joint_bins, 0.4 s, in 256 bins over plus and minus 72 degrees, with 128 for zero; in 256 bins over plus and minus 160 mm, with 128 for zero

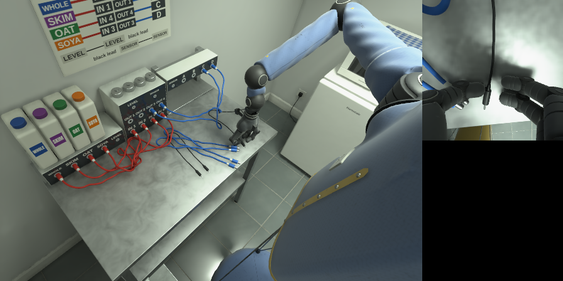R joints 89 62 -121 130 -65 -20 -98, 486 -347 3, 1 0 -100, -32 -95 -1, 23, tips 0 -24 158, 15 23 160, -15 22 161. Torso joints 797. Base. Camera 244 391 898, 31 -55 -77, -80 -59 10

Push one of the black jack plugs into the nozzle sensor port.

128 128 128 128 128 128 129 39 128 128 128 128 128 128 128 128 128 128 128 128 128
